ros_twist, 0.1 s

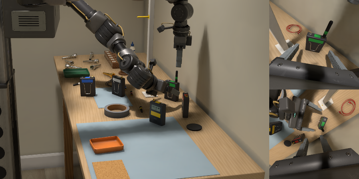R 620 -26 964, -1 1 -100, 25 97 1, 40. L 579 3 834, 64 60 -48, 68 -73 0, 100. Base. Camera 243 -1765 1463, 11 94 -33, 99 -10 2

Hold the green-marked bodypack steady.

right_twist: {linear: {x: 0.000, y: 0.000, z: 0.000}, angular: {x: 0.00, y: 0.00, z: 0.00}}
right_gripper: {position: 0.040}
left_twist: {linear: {x: 0.064, y: 0.057, z: -0.043}, angular: {x: 0.00, y: 0.00, z: 0.05}}
left_gripper: {position: 0.093}
cmd_vel: {linear: {x: 0.000, y: 0.000}, angular: {z: 0.00}}
